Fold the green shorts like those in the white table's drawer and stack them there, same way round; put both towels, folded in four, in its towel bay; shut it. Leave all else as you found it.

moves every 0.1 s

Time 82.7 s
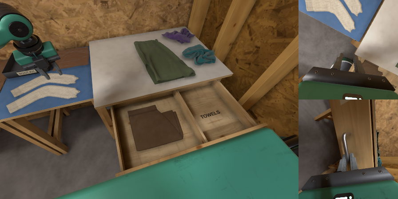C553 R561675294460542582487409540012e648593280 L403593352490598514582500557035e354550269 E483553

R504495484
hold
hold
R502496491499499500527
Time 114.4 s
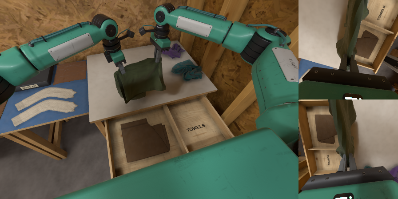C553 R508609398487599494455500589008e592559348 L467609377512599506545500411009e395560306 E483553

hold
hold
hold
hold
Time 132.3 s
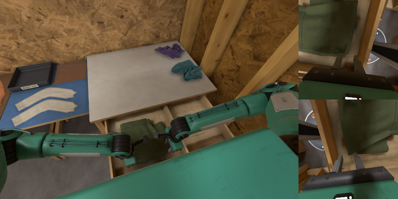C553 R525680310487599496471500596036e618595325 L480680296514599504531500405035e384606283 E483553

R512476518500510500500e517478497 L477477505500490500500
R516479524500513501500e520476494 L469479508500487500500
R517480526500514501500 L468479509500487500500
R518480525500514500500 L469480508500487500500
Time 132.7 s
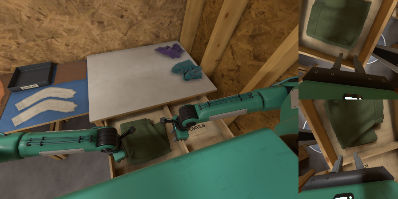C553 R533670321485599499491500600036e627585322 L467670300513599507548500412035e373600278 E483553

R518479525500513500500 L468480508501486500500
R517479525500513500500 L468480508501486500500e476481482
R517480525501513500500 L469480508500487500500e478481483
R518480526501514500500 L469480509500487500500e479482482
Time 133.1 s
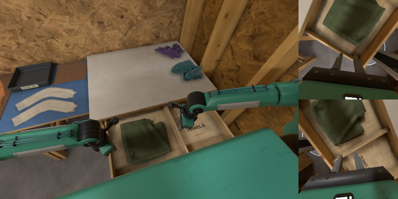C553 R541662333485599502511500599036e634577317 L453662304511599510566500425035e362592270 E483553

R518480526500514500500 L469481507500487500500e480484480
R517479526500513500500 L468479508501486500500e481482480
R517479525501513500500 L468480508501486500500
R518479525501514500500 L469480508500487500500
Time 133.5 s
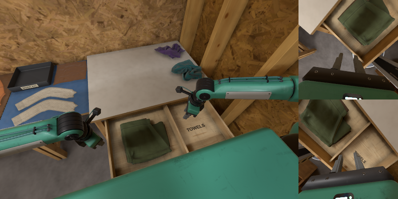C553 R548652345485599505531499595036e639570312 L439652308509599513580501440035e353584260 E483553

R518479525500514501500 L469480508500487500500
R518479525500513501500 L468479508500487500500
R518479526501513500500 L469479508500487500500
R518479526501514500500 L468480508501486500500
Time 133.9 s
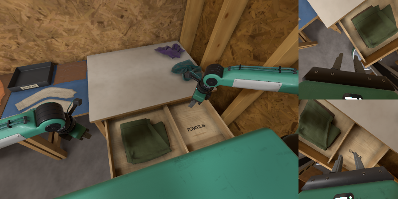C553 R557643357486599509551500586036e643566308 L426643312507599515591500458035e348577251 E483553

R518480525500513500500 L468480508501486500500
R517479525500513500500 L468480508500487500500
R517480524500513500500 L470480508500487500500
R512486517501510500500 L479486505501491500500e495489489
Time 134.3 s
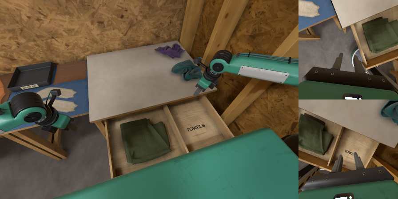C553 R564635368487599511567500575036e644563306 L412635316504598517597500477035e344572243 E483553

R506494507 L491494501500496500500
hold
hold
hold
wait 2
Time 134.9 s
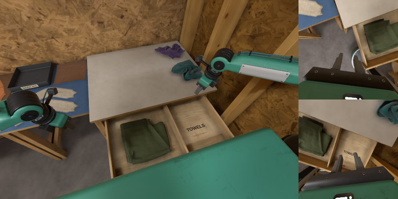C553 R565634369488599512568500574036e644563306 L411634316504599517598500478035e343570242 E483553

L500500498
hold
hold
R485502499500501500500
R471506499500503500500
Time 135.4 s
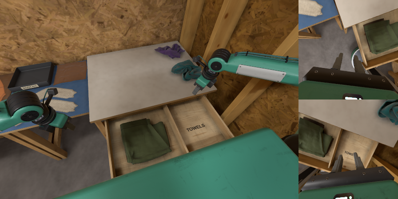C553 R560635369488599512569500573036e643564308 L411634316504599517598500478035e343570242 E483553

R465507499500503500500e482507526
R465507499500503500500e480508526
R466506499500503500500
R467507498500503500500
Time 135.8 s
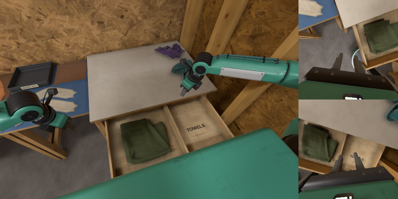C553 R545639369488599512572500569036e635568318 L411635316504599517598500478035e343570241 E483553

R467507498501504500500
R467507498501504500500
R467507499500503500500
R466507499500503501500e473508522
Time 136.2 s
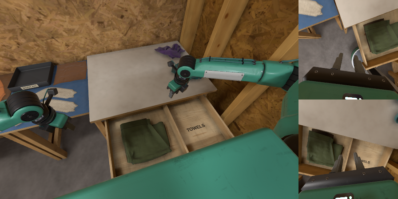C553 R530643368489599513576500565036e624573328 L411635315504599517598500478035e343570241 E483553

R467507499500503501500e473509520
R467506499500503500500e472511519
R467507498500503500500e470511518
R469506498501503500500
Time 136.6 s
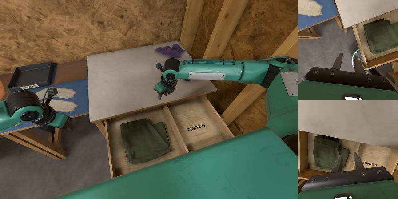C553 R516646368490599513579500561036e612577336 L411635315504599517598500478035e343570241 E483553

R481504498
hold
hold
hold
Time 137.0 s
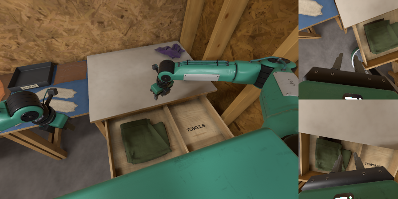C553 R513647368490599514580500561036e608579338 L411635315504599517598500478035e343570241 E483553

hold
hold
R500499500
R501499500
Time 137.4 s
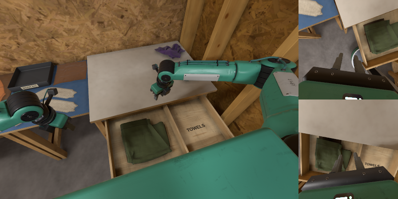C553 R513647368490599514579500561036e608579338 L411635315504599517598500478035e344570241 E483553

hold
hold
hold
B501501497
B506502488
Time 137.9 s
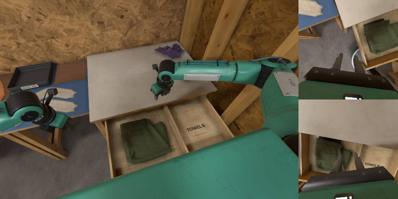C553 R513647368490599514579500561036e608579339 L411635315504599517598500478035e343570241 E483553

B512503475
B519505462
B524507451
B529508442
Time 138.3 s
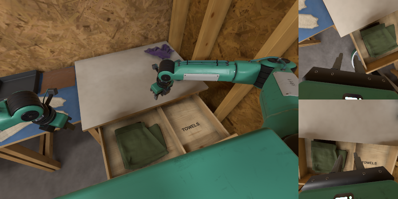C553 R513647369490599514579500561036e608579339 L411635316504599517598500478035e343570242 E483553

B532508434
B535508429
L502499499 B536509427
B535509427
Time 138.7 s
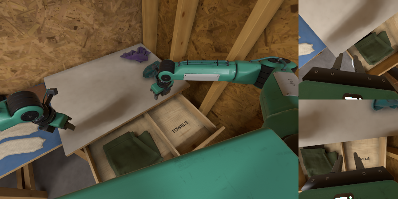C553 R513647368490599514579500561036e608579339 L411635316504599517598500478035e344570241 E483553

B534508429
R501499498 B532508434
B528507442
B524506451
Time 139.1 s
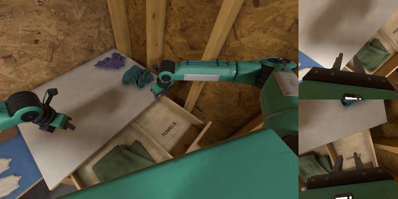C553 R513647368490599514579500561036e609579338 L412635315504599516598500478035e344570241 E483553

B518505462
B512504474
B506502488
hold
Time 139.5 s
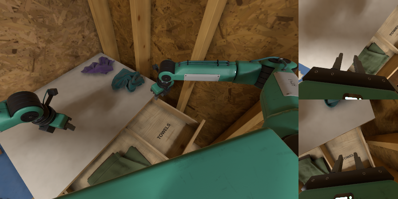C553 R513647368490599514579500561036e609579337 L412635315504599516598500478035e344570240 E483553

hold
hold
hold
hold
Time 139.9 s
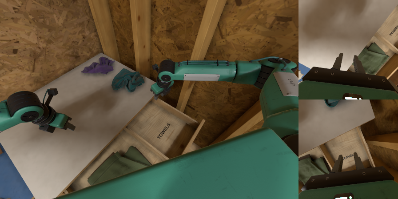C553 R513647368490599514579500561036e608579339 L411635316504599517598500478035e343570242 E483553

E512498
E538494
E568489
E587487
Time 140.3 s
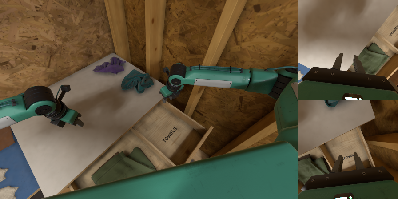C552 R530647365492599515587500550036e621579323 L423635326506599516594500466035e346571261 E490551

E586487
E562491
hold
hold
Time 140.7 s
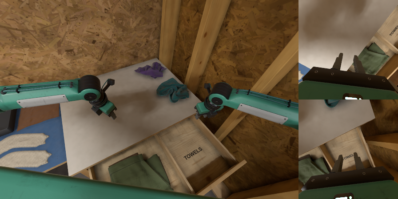C549 R569648349496599517598500522036e643580282 L454636344510599513579500439035e362571305 E508549

hold
hold
hold
hold
L511503511502500499514
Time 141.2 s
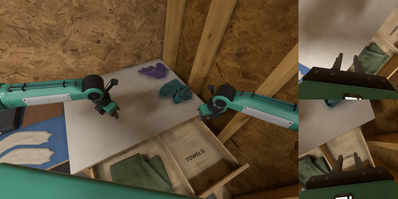C549 R570648348497599517598500520036e644580280 L457636346511598514579500438035e363571308 E509549

L522508522503500498500
L526510527503500497500
L526510527504500497500
L525509526504500497500
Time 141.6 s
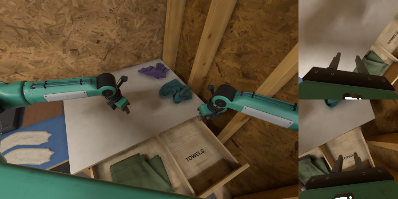C549 R570648348497599517598500520036e643580280 L468641358515597519578500438049e371576315 E509549

L525508525504500497500
L525508526504500497500e523507517
L526509526504500496500
L526509527504500497500
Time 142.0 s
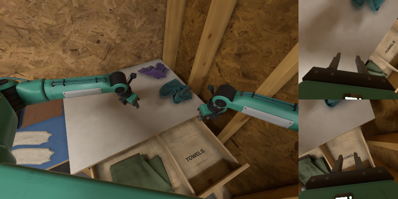C549 R570648348497599517598500520036e643580280 L479645370519595524578500438049e381580323 E509549

L525509526504500497500
L525509526504500497500
L524509526504500497500
L525508526504500497500
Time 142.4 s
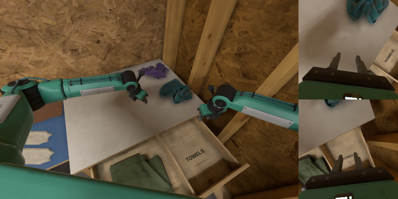C549 R570648348497599517598500520036e643580280 L490650382523593529578500438049e392584328 E509549

L525508526505500497500e526507511
L525509526505500497500e527506510
L525509526504499497500
L524509526504499497500
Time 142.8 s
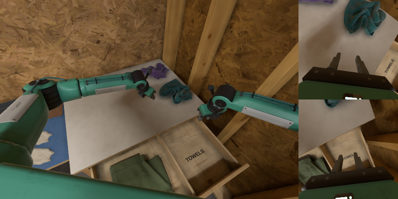C549 R570648348497599517598500520036e643580280 L502654395527590534579500438049e404588332 E509549

L524509526504500497500
L525508526504500496500
L523507524504500497500
L513504514
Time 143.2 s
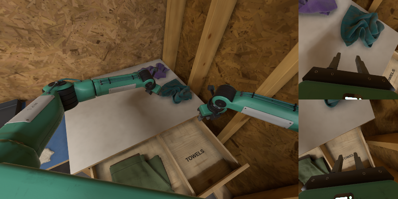C549 R570649348497599517598500520036e643580280 L512658406530587539578500438049e417592335 E509549

L503501504501500499500
hold
hold
hold
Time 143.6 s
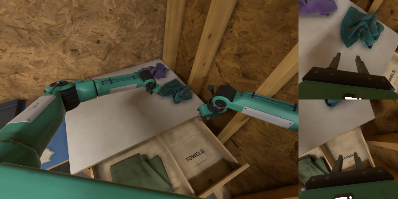C549 R570648348497599517598500520036e643580280 L512658406531587539578500438049e418593335 E509549

L500499499
hold
L501498499
hold
